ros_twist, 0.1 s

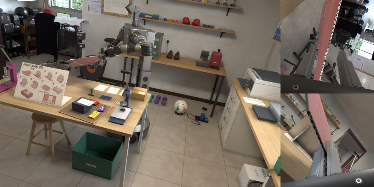R 501 -84 132, 33 85 40, 24 -49 84, 2. L 425 324 345, 41 -81 -42, 19 -37 91, 36. Base. Camera 585 2276 914, -26 -87 -42, -96 23 13

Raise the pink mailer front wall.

right_twist: {linear: {x: 0.000, y: 0.000, z: 0.000}, angular: {x: 0.00, y: 0.00, z: 0.00}}
right_gripper: {position: 0.000}
left_twist: {linear: {x: 0.048, y: -0.101, z: -0.049}, angular: {x: -0.05, y: 0.00, z: 0.00}}
left_gripper: {position: 0.024}
cmd_vel: {linear: {x: 0.000, y: 0.000}, angular: {z: 0.00}}
